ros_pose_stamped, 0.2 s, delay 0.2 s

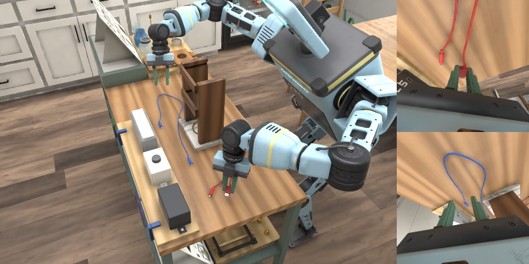R 588 -356 115, 15 38 -91, -93 38 1, 38. L 549 229 49, 14 15 -98, -72 69 0, 17. Base. Camera 880 822 906, -27 -69 -67, -93 38 -2
right_pose: {position: {x: 0.5881, y: -0.3563, z: 0.1152}, orientation: {x: -0.546, y: 0.812, z: 0.119, w: 0.170}}
right_gripper: {position: 0.0379}
left_pose: {position: {x: 0.5490, y: 0.2292, z: 0.0492}, orientation: {x: -0.392, y: 0.914, z: 0.043, w: 0.097}}
left_gripper: {position: 0.0168}
base: {forward: 0.0000, left: 0.0000, turn_left: 0.000}

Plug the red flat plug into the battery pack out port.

right_pose: {position: {x: 0.5882, y: -0.3566, z: 0.1151}, orientation: {x: -0.546, y: 0.812, z: 0.119, w: 0.170}}
left_pose: {position: {x: 0.5667, y: 0.2187, z: 0.0670}, orientation: {x: -0.289, y: 0.951, z: 0.027, w: 0.103}}
left_gripper: {position: 0.0005}
